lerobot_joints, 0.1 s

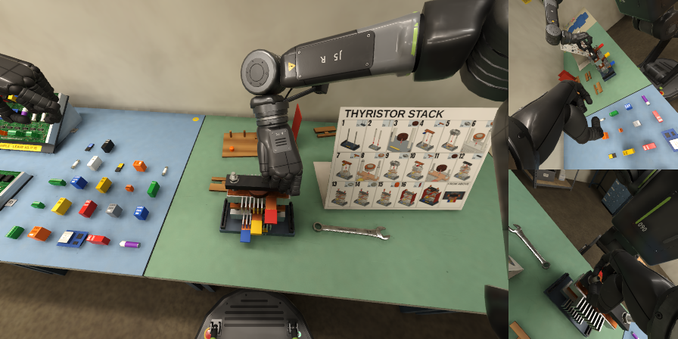R joints 120 13 -118 92 -35 93 49, 351 -60 197, 0 -1 -100, -97 -25 0, 6, tips 15 32 107, 19 61 108, 7 45 63, -10 42 56, -22 42 51. L joints 130 72 -109 81 135 -98 -73, 405 403 317, 0 0 -100, 0 100 0, 17, tips 17 -25 106, 17 -69 108, 6 -44 74, -10 -40 66, -21 -39 60. Torso joints 261. Base. Head 0 48. Camera 104 3 563, 62 0 -79, 0 -100 0
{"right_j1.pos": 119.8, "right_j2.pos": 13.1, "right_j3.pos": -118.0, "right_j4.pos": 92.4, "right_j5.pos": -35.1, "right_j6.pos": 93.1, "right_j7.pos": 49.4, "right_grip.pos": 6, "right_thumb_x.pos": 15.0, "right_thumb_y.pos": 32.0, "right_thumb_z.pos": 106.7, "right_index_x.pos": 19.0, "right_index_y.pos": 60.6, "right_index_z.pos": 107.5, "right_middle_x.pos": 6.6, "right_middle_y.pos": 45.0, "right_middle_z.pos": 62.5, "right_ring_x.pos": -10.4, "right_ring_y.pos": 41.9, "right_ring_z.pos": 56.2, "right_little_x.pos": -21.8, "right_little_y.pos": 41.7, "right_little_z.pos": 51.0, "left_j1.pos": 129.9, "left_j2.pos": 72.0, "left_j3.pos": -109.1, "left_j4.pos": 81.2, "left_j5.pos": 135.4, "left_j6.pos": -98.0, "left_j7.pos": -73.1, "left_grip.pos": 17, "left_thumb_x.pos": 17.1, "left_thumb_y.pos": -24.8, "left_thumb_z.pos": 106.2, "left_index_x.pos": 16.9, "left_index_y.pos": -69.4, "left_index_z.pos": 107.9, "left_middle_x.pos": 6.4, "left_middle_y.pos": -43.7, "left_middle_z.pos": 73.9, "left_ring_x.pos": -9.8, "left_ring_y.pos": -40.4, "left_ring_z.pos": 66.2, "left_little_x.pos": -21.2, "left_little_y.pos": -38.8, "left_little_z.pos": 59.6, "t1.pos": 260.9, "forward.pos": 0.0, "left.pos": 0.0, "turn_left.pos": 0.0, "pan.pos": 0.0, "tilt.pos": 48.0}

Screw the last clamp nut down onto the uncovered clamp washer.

{"right_j1.pos": 121.3, "right_j2.pos": 21.5, "right_j3.pos": -121.2, "right_j4.pos": 96.3, "right_j5.pos": -27.6, "right_j6.pos": 78.4, "right_j7.pos": 70.2, "right_grip.pos": 0, "right_thumb_x.pos": 18.3, "right_thumb_y.pos": 40.7, "right_thumb_z.pos": 102.5, "right_index_x.pos": 19.4, "right_index_y.pos": 52.3, "right_index_z.pos": 103.8, "right_middle_x.pos": 6.6, "right_middle_y.pos": 44.5, "right_middle_z.pos": 62.8, "right_ring_x.pos": -10.5, "right_ring_y.pos": 41.8, "right_ring_z.pos": 56.8, "right_little_x.pos": -21.3, "right_little_y.pos": 41.7, "right_little_z.pos": 50.8, "left_j1.pos": 129.9, "left_j2.pos": 72.0, "left_j3.pos": -109.1, "left_j4.pos": 81.2, "left_j5.pos": 135.4, "left_j6.pos": -98.1, "left_j7.pos": -73.1, "left_grip.pos": 18, "left_thumb_x.pos": 17.2, "left_thumb_y.pos": -24.5, "left_thumb_z.pos": 106.8, "left_index_x.pos": 16.6, "left_index_y.pos": -69.4, "left_index_z.pos": 107.8, "left_middle_x.pos": 6.4, "left_middle_y.pos": -43.7, "left_middle_z.pos": 74.1, "left_ring_x.pos": -9.9, "left_ring_y.pos": -40.4, "left_ring_z.pos": 65.9, "left_little_x.pos": -20.9, "left_little_y.pos": -38.7, "left_little_z.pos": 59.7, "t1.pos": 260.8, "forward.pos": -0.1, "left.pos": 0.1, "turn_left.pos": 0.0, "pan.pos": 0.1, "tilt.pos": 48.0}
